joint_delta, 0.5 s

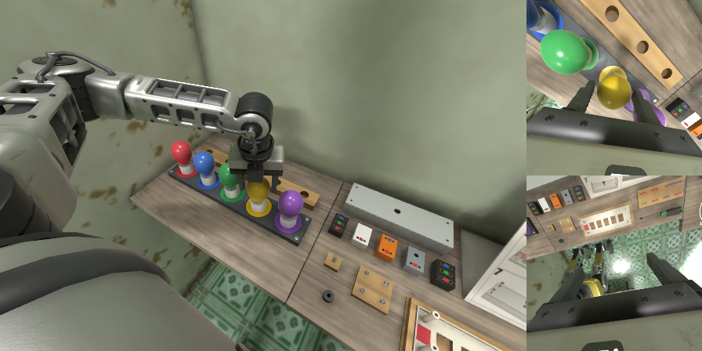R joints 13 124 20 122 -44 97 -143, 265 -305 1211, 0 0 -100, 0 -100 0, 110. L joints 83 60 -95 121 -107 82 -88, 392 245 926, 13 7 -99, 50 -87 0, 66. Torso joints 444. Base. Head 33 46. Camera 108 44 1318, 58 38 -72, 55 -84 0

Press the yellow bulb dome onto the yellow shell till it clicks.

R500500500500500500500500 L547507538511566558492500 E500500
